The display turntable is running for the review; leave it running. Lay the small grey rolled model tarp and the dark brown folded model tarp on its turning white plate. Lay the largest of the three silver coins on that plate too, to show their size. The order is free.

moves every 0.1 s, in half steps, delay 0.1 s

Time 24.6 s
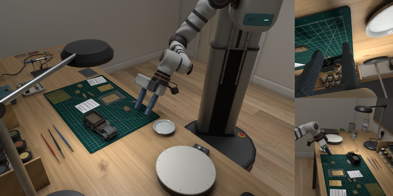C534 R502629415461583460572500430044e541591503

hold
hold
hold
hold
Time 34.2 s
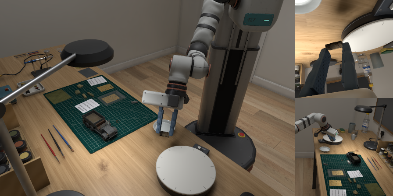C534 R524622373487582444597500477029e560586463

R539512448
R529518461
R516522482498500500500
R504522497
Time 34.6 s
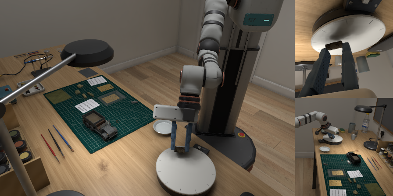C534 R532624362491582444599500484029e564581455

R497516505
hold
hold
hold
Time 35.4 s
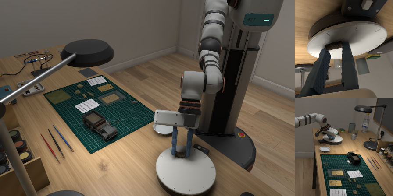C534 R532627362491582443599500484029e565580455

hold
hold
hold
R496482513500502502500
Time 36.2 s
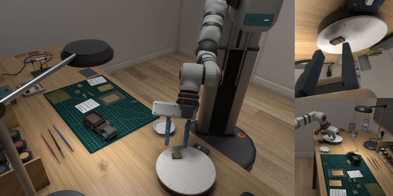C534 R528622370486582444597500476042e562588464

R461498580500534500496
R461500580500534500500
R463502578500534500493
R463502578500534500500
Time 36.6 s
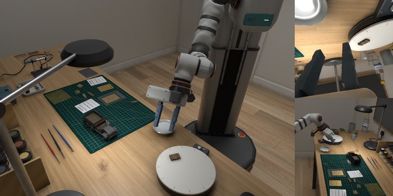C534 R520621385474581448589500455040e558593475

R463500580500534500497
R463500582500534500500
R465500582500534502497
R467502582502534502500
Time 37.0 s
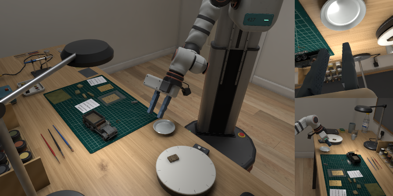C534 R511622405460581457572499431029e550596492

R468502583502534500497
R468500583500534500500
R470500583500534500500
R470502583500534500500
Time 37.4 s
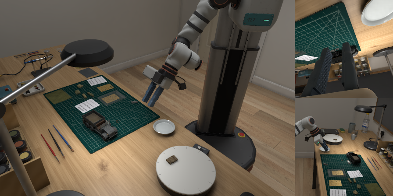C534 R504622421451581467555500416026e542592503

R467504582502534502500
R466512570502532502500
R464520556500528500500
R466526533500520500500
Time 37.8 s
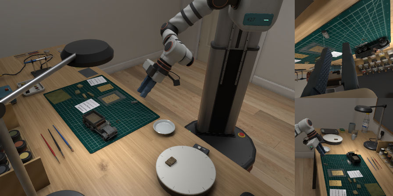C534 R497623438444580480532500405026e530579516

R473528512502512500500
R486520500
hold
hold
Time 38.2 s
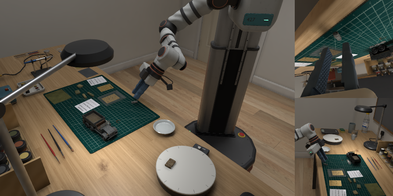C534 R491629442442581487522500402026e529579516

hold
hold
hold
hold
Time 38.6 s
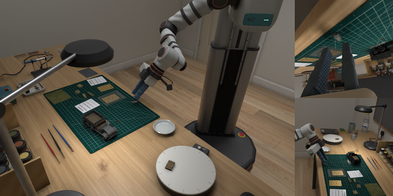C534 R491629442442580487522500403026e530579516

hold
hold
hold
hold
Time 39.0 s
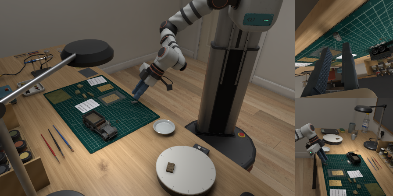C534 R491629442442580487522500403026e530579516

hold
hold
hold
hold
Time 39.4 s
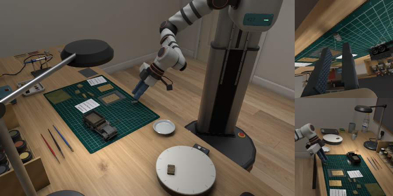C534 R491629442442580487522500403026e530579516

hold
hold
hold
hold
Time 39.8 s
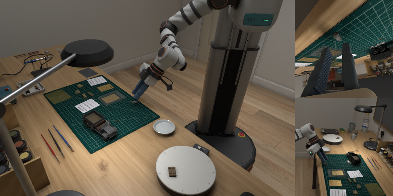C534 R491629442442580487522500403026e530579516

hold
hold
hold
hold
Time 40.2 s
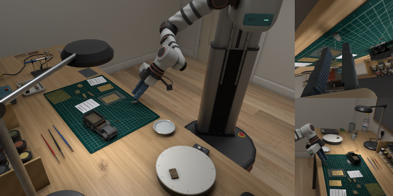C534 R491629442442580487522500403026e530579516

hold
hold
hold
hold
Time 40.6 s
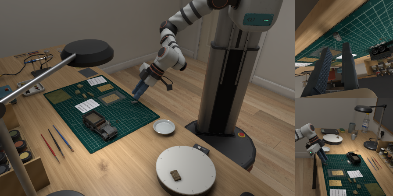C534 R491629442442580487522500403026e530579516

hold
hold
hold
hold
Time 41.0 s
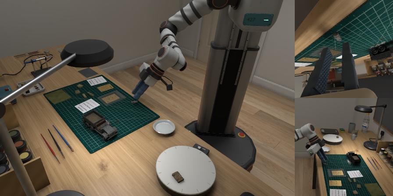C534 R491629442442580487522500403026e530579516

hold
hold
hold
hold
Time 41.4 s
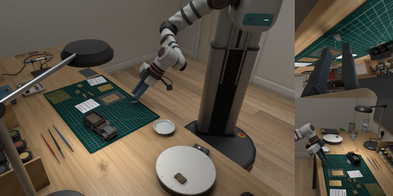C534 R491629442442580487522500403026e530579516

hold
hold
hold
hold
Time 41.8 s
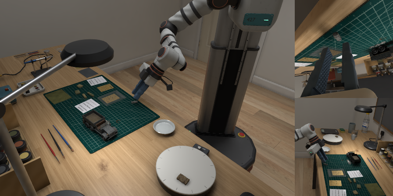C534 R491629442442580487522500403026e530579516

hold
hold
R494518499
R487534496
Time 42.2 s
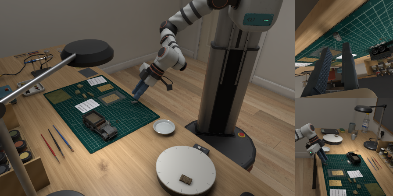C534 R491629442442580487522500403026e530579516

R492528497
R500514498
R502504500
hold
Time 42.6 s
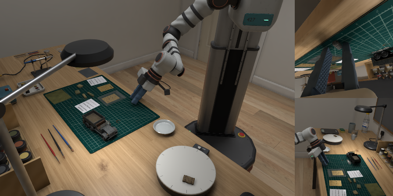C534 R489635441442580487522500403026e534584515

hold
R502498500500500500482
hold
hold
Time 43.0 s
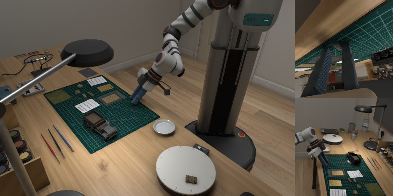C534 R489635441442580487522500403026e534584515

R500500500
R500498500
R502492500500500500497
R502482500
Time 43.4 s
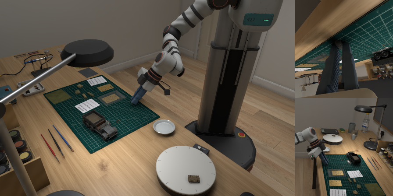C534 R489635441442580487522500403010e534584515

R502466500
R502460500
R502474500
hold
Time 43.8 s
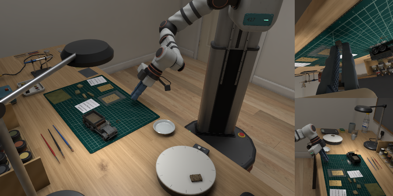C534 R489628441442580487522500403009e527576516

hold
hold
hold
hold
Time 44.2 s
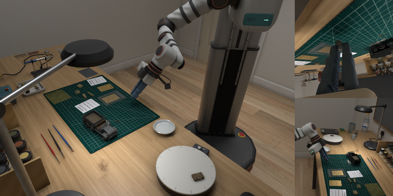C534 R489627441442581487522500403009e527576516

hold
hold
hold
hold
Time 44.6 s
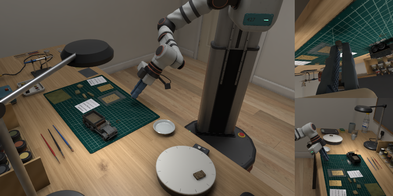C534 R489627441442581487522500403009e527576516

hold
hold
hold
hold
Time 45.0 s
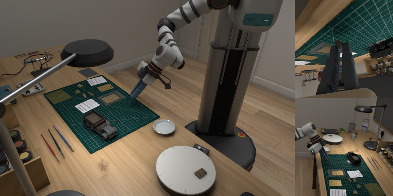C534 R489627441442581487522500403009e527576516

hold
hold
hold
hold
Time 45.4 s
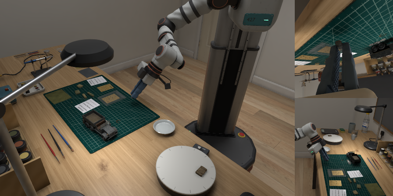C534 R489627442442581487522500403009e527576516

hold
hold
hold
hold
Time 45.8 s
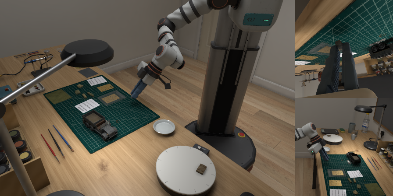C534 R489627442442581487522500403009e527576516

hold
hold
hold
hold
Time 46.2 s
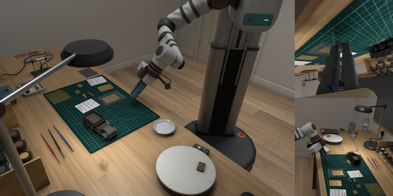C534 R489627441442581487522500403009e527576516

hold
hold
hold
hold
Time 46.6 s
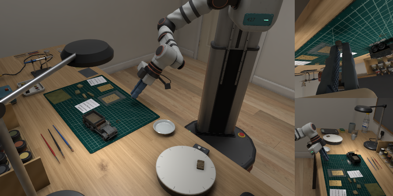C534 R489627441442581487522500403009e527576516

hold
hold
hold
hold
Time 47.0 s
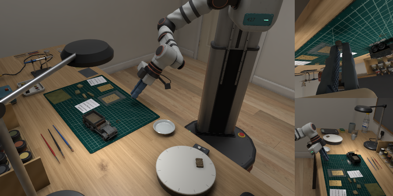C534 R489627441442581487522500403009e527576516

hold
hold
hold
hold
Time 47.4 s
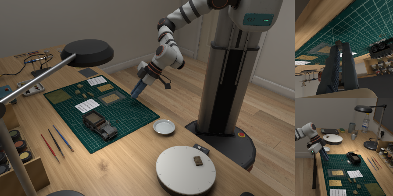C534 R489627441442581487522500403009e527576516

hold
hold
hold
hold
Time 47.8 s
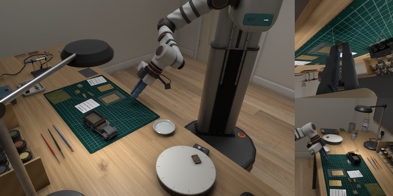C534 R489627441442581487522500403009e527576516

hold
hold
hold
hold
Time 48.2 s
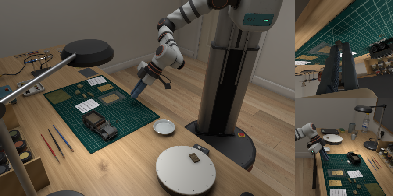C534 R489627441442581487522500403009e527576516

hold
hold
hold
hold
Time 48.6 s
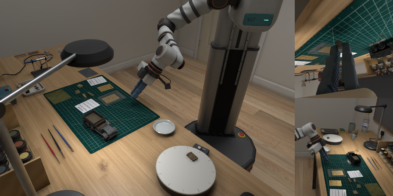C534 R489627441442581487522500403009e527576516

hold
hold
R517490475500490500500
R533480449500480500500
